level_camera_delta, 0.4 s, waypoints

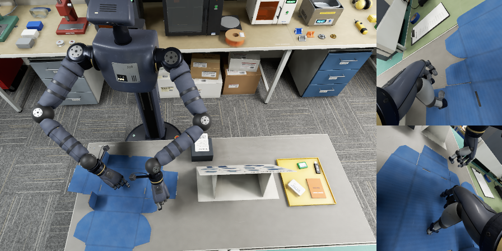R -368 1173 423, 1 100 -1, 91 -1 -41, 66, tips 15 -9 124, 15 101 125, 6 44 74, -10 40 66, -22 39 60. L -150 1148 329, -3 99 10, -28 -10 96, 30, tips 16 -16 107, 16 -78 107, 6 -44 75, -10 -40 66, -21 -39 59. Base. Camera 1186, 0 83 56, 100 0 0

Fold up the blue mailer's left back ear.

R498512501501499501485t500507502i500502500m500500500r500500500l500500500 L499531499500500500499t500500500i500500500m500500500r500500500l501500499 B500500500
